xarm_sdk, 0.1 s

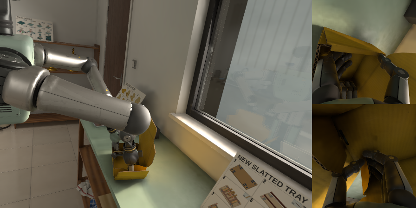R 542 -101 18, 24 -3 -97, 45 89 9, 1, tips 0 -7 141, 23 5 140, 0 11 145, -23 11 146. L 572 77 59, 58 -5 -81, 80 18 57, 64, tips 0 43 145, 23 -38 147, 0 -38 146, -23 -38 146. Base. Camera 145 -817 669, 52 80 -31, 85 -50 15
right.set_servo_cartesian([542.0, -100.6, 18.5, 174.9, 12.9, 152.1])
right.set_gripper_position(5)
right.move_thumb(0.0, -7.3, 140.9)
right.move_index(23.0, 5.5, 139.6)
right.move_middle(0.0, 11.2, 144.9)
right.move_ring(-23.0, 10.8, 146.1)
left.set_servo_cartesian([572.2, 77.2, 59.1, 145.1, 8.5, 96.8])
left.set_gripper_position(430)
left.move_thumb(0.0, 43.4, 145.0)
left.move_index(23.0, -38.4, 146.8)
left.move_middle(0.0, -38.0, 146.1)
left.move_ring(-23.0, -37.6, 146.1)
base.move(0.0, 0.0, 0.0)

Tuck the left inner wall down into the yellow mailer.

right.set_servo_cartesian([536.0, -103.5, -0.3, 176.4, 12.6, 152.9])
right.set_gripper_position(80)
right.move_thumb(0.0, -15.3, 144.2)
right.move_index(23.0, 13.8, 146.1)
right.move_middle(0.0, 14.2, 146.0)
right.move_ring(-23.0, 12.3, 146.1)
left.set_servo_cartesian([571.9, 85.1, 34.7, 149.4, 8.3, 98.0])
left.set_gripper_position(324)
left.move_thumb(0.0, 27.0, 145.3)
left.move_index(23.0, -42.6, 145.8)
left.move_middle(0.0, -38.3, 146.1)
left.move_ring(-23.0, -37.8, 146.1)
